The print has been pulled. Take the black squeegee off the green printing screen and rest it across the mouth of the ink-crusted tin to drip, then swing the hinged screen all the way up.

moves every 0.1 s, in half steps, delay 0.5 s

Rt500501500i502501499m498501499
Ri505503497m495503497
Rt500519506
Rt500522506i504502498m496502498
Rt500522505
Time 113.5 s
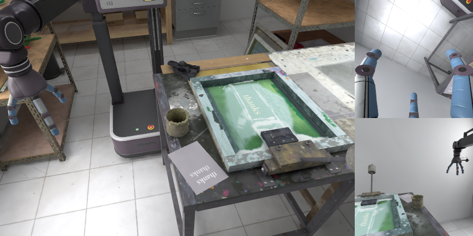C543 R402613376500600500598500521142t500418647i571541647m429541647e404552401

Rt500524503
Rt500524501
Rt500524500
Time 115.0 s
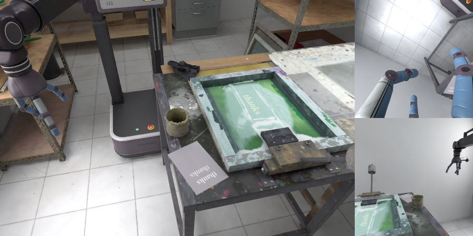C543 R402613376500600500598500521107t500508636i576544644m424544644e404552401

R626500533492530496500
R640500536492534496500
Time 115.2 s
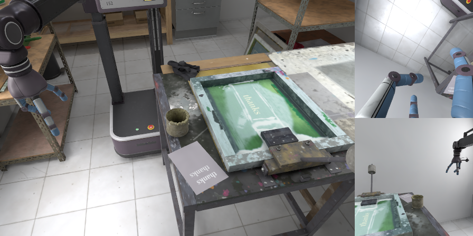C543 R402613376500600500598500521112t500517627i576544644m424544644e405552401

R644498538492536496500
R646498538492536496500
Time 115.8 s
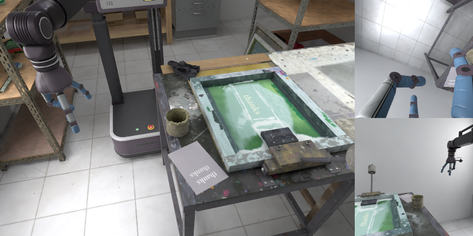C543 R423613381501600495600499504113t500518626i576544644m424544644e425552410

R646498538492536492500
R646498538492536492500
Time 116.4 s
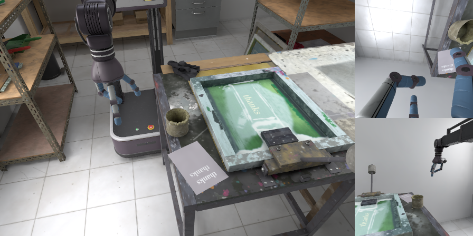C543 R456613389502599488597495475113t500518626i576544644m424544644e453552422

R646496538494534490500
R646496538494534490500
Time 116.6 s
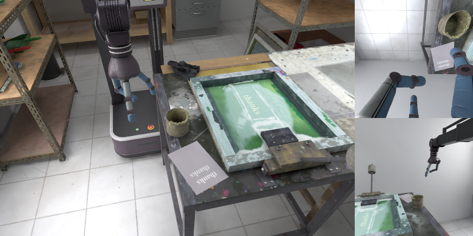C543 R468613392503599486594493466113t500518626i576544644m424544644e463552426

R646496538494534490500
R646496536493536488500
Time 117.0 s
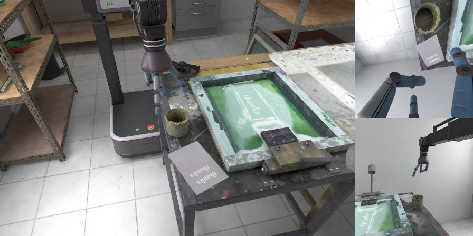C543 R490612397503598481585487449113t500518626i576544644m424544644e482552434

R646494538493534488500
R646494538491534488500
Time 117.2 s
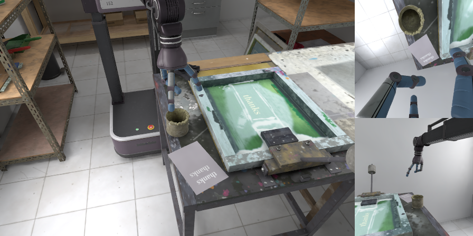C543 R498612400504598479581485444113t500518626i576544644m424544644e486552435

R646494538491534486500
R646494538493534486500
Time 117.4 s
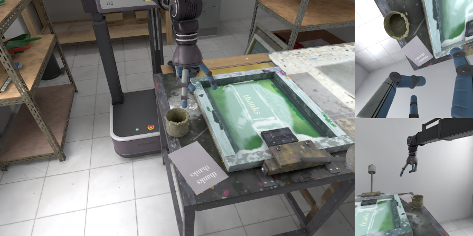C543 R512611403504597477574481435113t500518626i576544644m424544644e501552440

R646494538493534486500
R646494536493534486500
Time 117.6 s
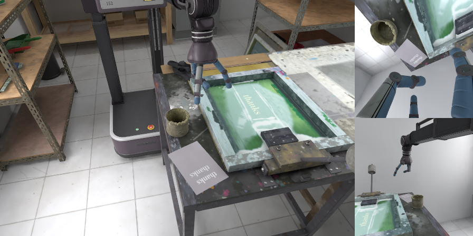C543 R524611406505597475567478429113t500518626i576544644m424544644e510552444

R646494536493534486500
R646494538493534484500
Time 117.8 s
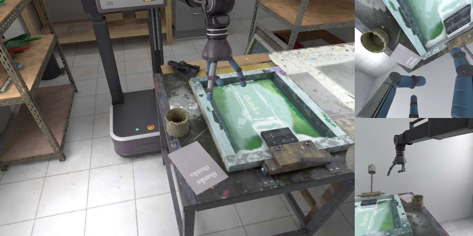C543 R532611408505596473561475425113t500518626i576544644m424544644e515552445

R638494536493532486500
R623494531495528486500
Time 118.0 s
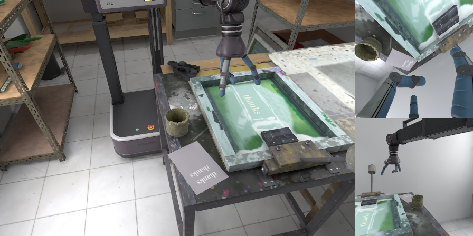C543 R546610411506595470551471419113t500518626i576544644m424544644e530552450

R599494524496522490500
R575496519498516490500
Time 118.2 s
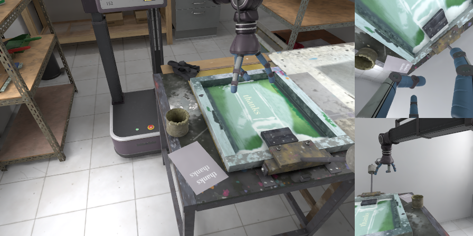C543 R557610414506594467543468415113t500518626i576544644m424544644e539552453

R549496514498510494500
R526498507
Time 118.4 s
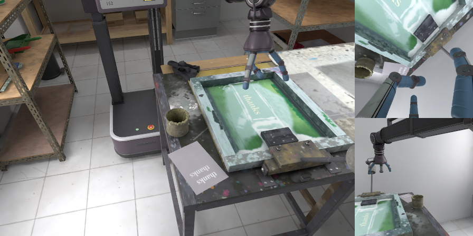C543 R568609416507593465534465413113t500518626i576544644m424544644e549552457

hold
hold
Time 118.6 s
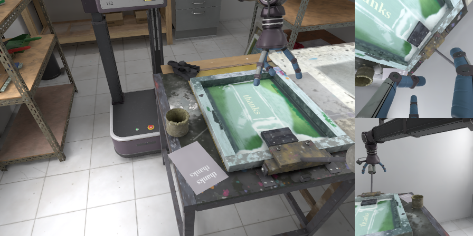C543 R578609419507593463526463411113t500518626i576544644m424544644e557552459

hold
hold
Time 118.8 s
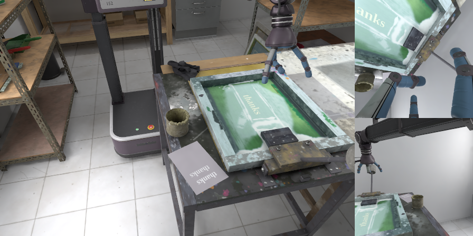C543 R583609420507592462522462410113t500518626i576544644m424544644e560552460

R500502500
R500510500e500510500
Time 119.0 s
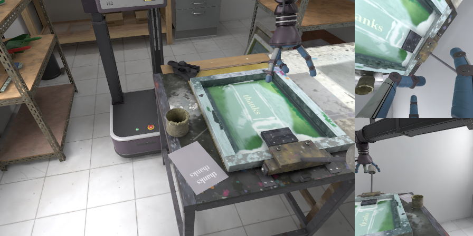C543 R586608421508592462519461410113t500518626i576544644m424544644e562552461

R500522500e500522500
R500536500e500536500
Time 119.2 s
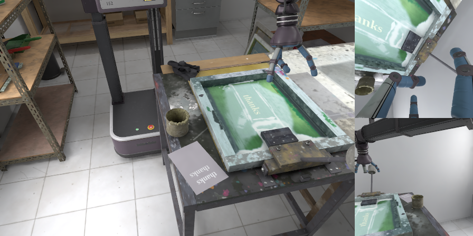C543 R586608421508592462519461410113t500518626i576544644m424544644e562552461

R500550500e500548498
R500562500e502556496
R500574500e502562494
R500576500e502564494
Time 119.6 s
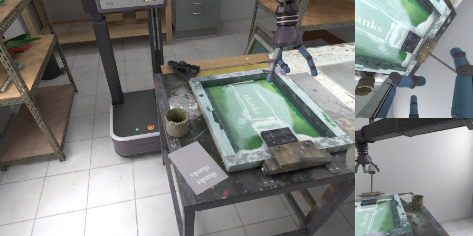C543 R586609421508592462519461410113t500518626i576544644m424544644e562553461

R500576500e502564494
R500574500e502564498
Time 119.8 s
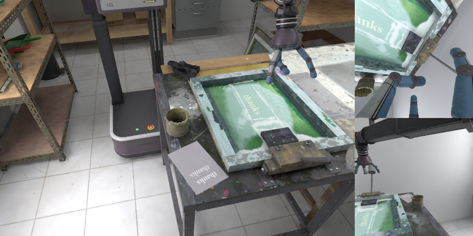C543 R586612421508592462519461410113t500518626i576544644m424544644e562556461

R500572500e500564498
R500576500e500564498
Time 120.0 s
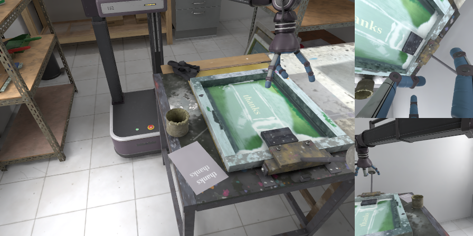C543 R586616421508592462519461410113t500518626i576544644m424544644e562561461

R500574500e500564498
R500574500e500564498
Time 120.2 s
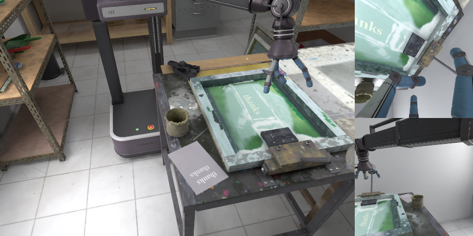C543 R586620421508592463519462410113t500518626i576544644m424544644e563563460

R500574500e500564500
R500574500e500564498
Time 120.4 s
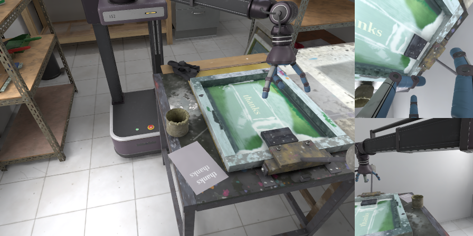C543 R586627421508593463519462409113t500518626i576544644m424544644e563571460

R500574500e500564500
R500574500e500564500
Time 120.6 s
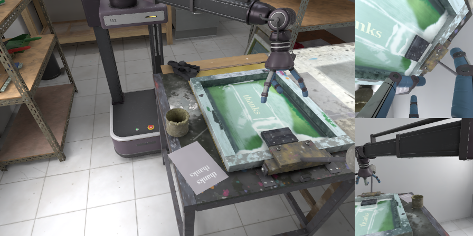C543 R586632421508593463519462409113t500518626i576544644m424544644e563576460

R500572500e500564500
R500572500e500564500
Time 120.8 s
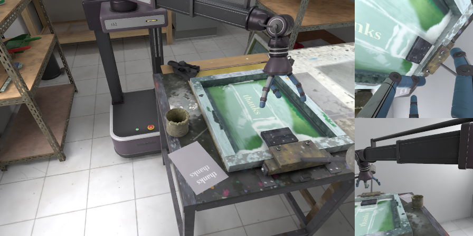C543 R586637421508593463519462409113t500518626i576544644m424544644e563581460

R500574500e500564500
R500572500e500564500
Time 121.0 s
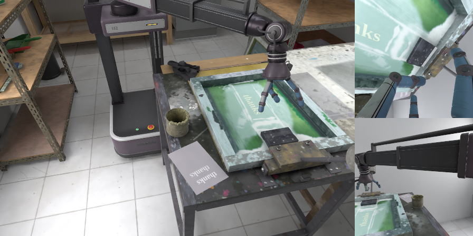C543 R586642421508593463519462409113t500518626i576544644m424544644e563586460

R500568500e500564502
R500558500e498562506
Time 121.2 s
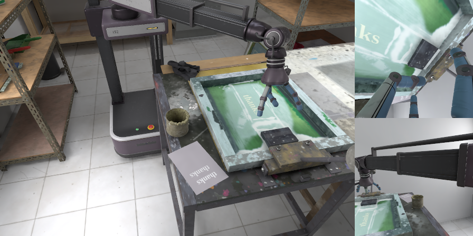C543 R586645421508593463519462409113t500518626i576544644m424544644e563588460

R500544500e498548506
R500528500e498530504
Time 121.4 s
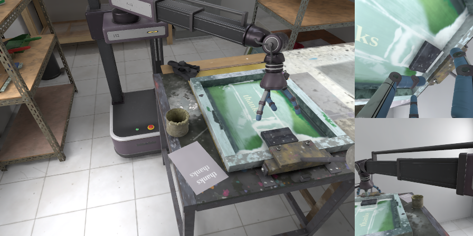C543 R586652421508593463519462409113t500518626i576544644m424544644e563596460

hold
hold
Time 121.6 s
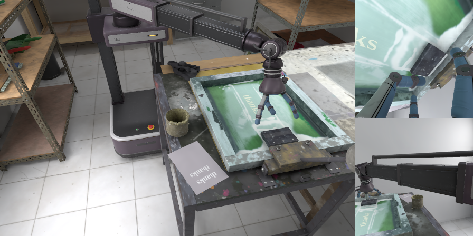C543 R586657421508593463519462409113t500518626i576544644m424544644e563601460

hold
hold
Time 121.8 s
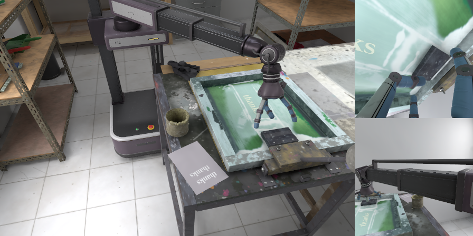C543 R586661421508592462519461410113t500518626i576544644m424544644e563605461

R506502490504500500500
R513506479508500502500
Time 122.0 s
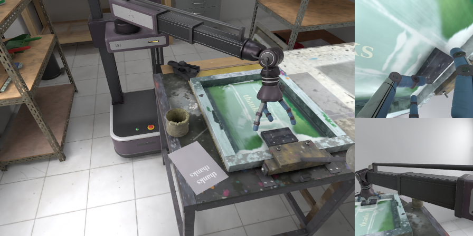C543 R586663421508592462519461410113t500518626i576544644m424544644e563606461

R521510469516500503500
R524514465520500505500
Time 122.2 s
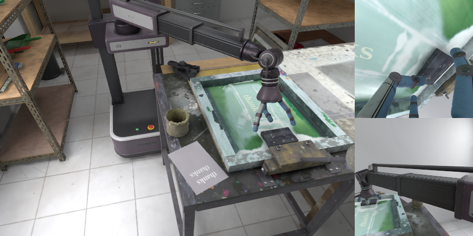C543 R586664421508592462519461410113t500518626i576544644m424544644e563607461

R520514465522500505500
R515512467520500503500
R509510472516500503500
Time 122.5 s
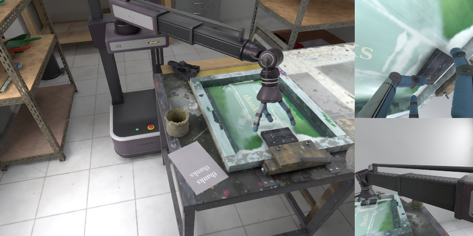C543 R586664421508592462519461410113t500518626i576544644m424544644e563607461

R505506478512500503500
R503504488508500502500
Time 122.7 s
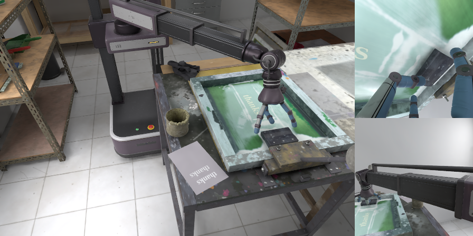C543 R588664419507593465519464409113t500518626i576544644m424544644e564607457

R502502494
hold
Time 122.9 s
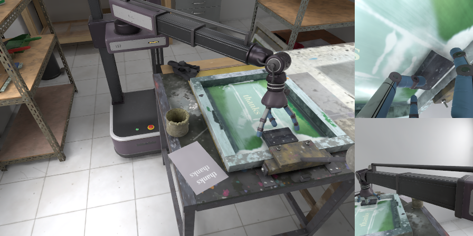C543 R590666415506596472520471406113t500518626i576544644m424544644e568607449

hold
Ri495497503m505497503
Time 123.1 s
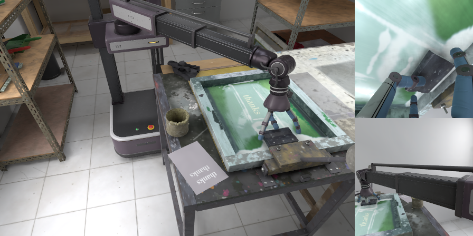C543 R590667413505597476520475405113t500518626i576544644m424544644e569607445

Ri493496503m507496503
Ri485492506m515492506
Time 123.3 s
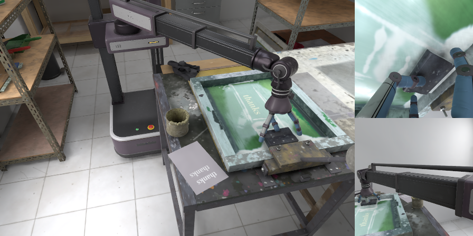C543 R591667412504597478520478405113t500518626i576544644m424544644e570607443

Ri487493505m513493505
Ri488493504m512493504
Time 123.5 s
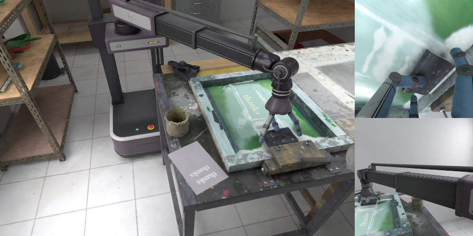C543 R591667412505598478520478405113t500518626i576544644m424544644e570607443

Ri492495502m508495502
Ri490495502m509495502
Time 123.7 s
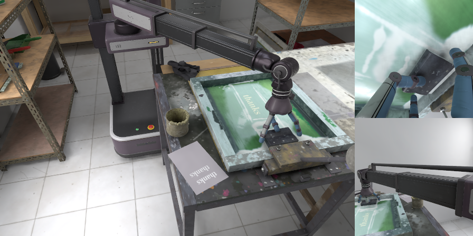C543 R591667412505598479520478405108t500518626i573542646m427542646e570607443

Rt500500499
Rt500500498m509498502
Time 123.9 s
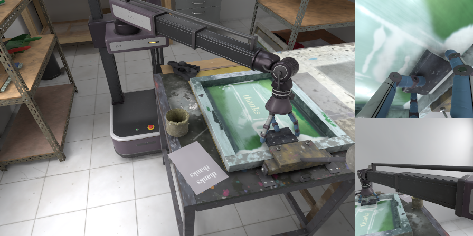C543 R591667412505598478520478405098t500518626i566538648m434538648e570607443

Rt500499499i491498502
Rt500499499
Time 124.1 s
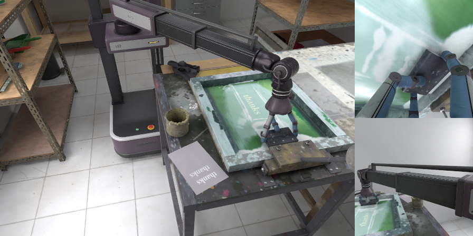C543 R591667412505598478520478405092t500518626i563535650m437535650e570607443

Rt500499498
hold
